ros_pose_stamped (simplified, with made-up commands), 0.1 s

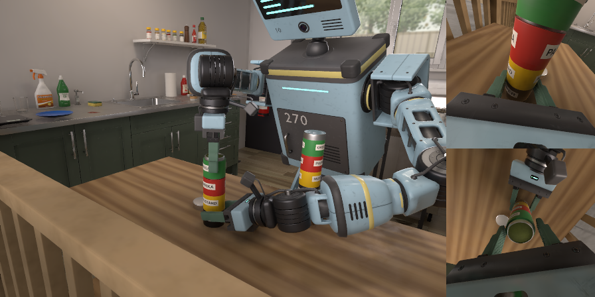R 576 37 1012, 0 -1 -100, 69 72 -1, 63. L 576 36 882, 23 -93 -29, -97 -25 1, 53. Base. Camera 1002 526 1236, -65 -70 -28, -74 68 2
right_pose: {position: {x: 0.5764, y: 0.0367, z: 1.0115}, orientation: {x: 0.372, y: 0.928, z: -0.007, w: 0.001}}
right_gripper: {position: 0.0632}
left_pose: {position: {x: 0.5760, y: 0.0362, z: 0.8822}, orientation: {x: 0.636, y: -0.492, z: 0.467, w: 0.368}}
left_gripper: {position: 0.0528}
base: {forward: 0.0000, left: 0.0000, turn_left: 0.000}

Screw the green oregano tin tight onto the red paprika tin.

right_pose: {position: {x: 0.5775, y: 0.0367, z: 1.0105}, orientation: {x: 0.205, y: 0.979, z: -0.008, w: -0.002}}
left_pose: {position: {x: 0.5748, y: 0.0369, z: 0.8756}, orientation: {x: 0.639, y: -0.494, z: 0.462, w: 0.367}}
left_gripper: {position: 0.0410}
